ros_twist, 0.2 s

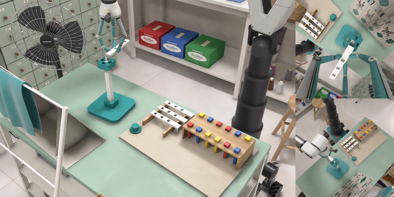R 560 -368 271, -2 -2 -100, 29 -96 1, 27, tips 0 -17 200, 17 12 199, -18 12 200. Base. Camera 1234 598 907, -52 -60 -61, -74 67 -2

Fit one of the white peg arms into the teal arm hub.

twist: {linear: {x: -0.004, y: 0.000, z: -0.002}, angular: {x: 0.00, y: 0.00, z: 0.00}}
gripper: {position: 0.012}
thumb: {thumb_x: 0.000, thumb_y: 0.000, thumb_z: 0.000}
index: {index_x: 0.000, index_y: 0.000, index_z: 0.000}
middle: {middle_x: 0.000, middle_y: 0.000, middle_z: 0.000}
cmd_vel: {linear: {x: 0.000, y: 0.000}, angular: {z: 0.00}}
